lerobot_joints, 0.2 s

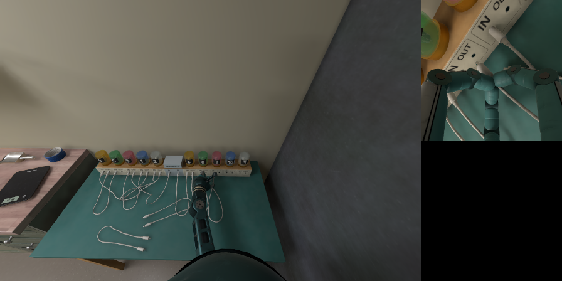R joints -31 1 89 109 16 60, 550 194 45, 71 6 -70, -64 -34 -69, 0, tips 0 -5 134, 9 5 138, -9 5 138. Torso joints 720. Base. Head 17 43. Camera 110 25 801, 70 22 -68, 30 -96 0
{"j1.pos": -30.8, "j2.pos": 1.0, "j3.pos": 88.9, "j4.pos": 108.7, "j5.pos": 16.1, "j6.pos": 60.1, "grip.pos": 0, "thumb_x.pos": 0.0, "thumb_y.pos": -4.6, "thumb_z.pos": 133.9, "index_x.pos": 8.9, "index_y.pos": 5.2, "index_z.pos": 137.9, "middle_x.pos": -8.9, "middle_y.pos": 5.1, "middle_z.pos": 137.9, "t1.pos": 720.0, "forward.pos": 0.0, "left.pos": 0.0, "turn_left.pos": 0.0, "pan.pos": 17.2, "tilt.pos": 42.9}

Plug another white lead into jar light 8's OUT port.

{"j1.pos": -31.3, "j2.pos": 2.4, "j3.pos": 87.1, "j4.pos": 110.4, "j5.pos": 17.8, "j6.pos": 58.4, "grip.pos": 12, "thumb_x.pos": 0.0, "thumb_y.pos": 10.9, "thumb_z.pos": 120.4, "index_x.pos": -18.1, "index_y.pos": -9.8, "index_z.pos": 107.9, "middle_x.pos": 18.1, "middle_y.pos": -9.9, "middle_z.pos": 107.9, "t1.pos": 720.0, "forward.pos": 0.2, "left.pos": 0.0, "turn_left.pos": 0.0, "pan.pos": 17.1, "tilt.pos": 42.9}
